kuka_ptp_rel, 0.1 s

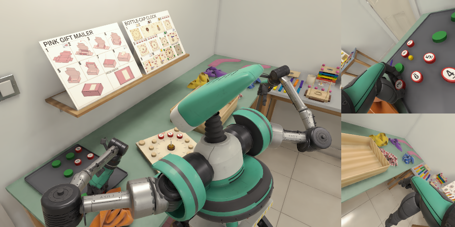R joints 125 138 -67 125 -100 96 -151, 223 -587 207, 1 2 -100, 65 -76 -1, 96, tips 15 -12 123, 21 106 124, 4 106 125, -13 107 122, -28 104 102. L joints 124 67 -115 131 71 -111 148, 418 313 22, -1 0 -100, -5 -100 0, 23, tips 15 -28 124, 24 -66 125, 6 -67 125, -10 -40 64, -21 -40 58. Torso joints 130. Base. Camera -239 528 824, 61 -57 -55, -68 -73 1

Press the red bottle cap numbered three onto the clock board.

L: PTP_REL {A1 0.25, A2 0.05, A3 0.27, A4 0.03, A5 0.31, A6 -0.30, A7 -0.18}
L: GRIP(8.1)
L: SET_middle({middle_x 0.0, middle_y 1.1, middle_z -0.3})
L: SET_ring({ring_x 0.0, ring_y 0.0, ring_z -1.7})
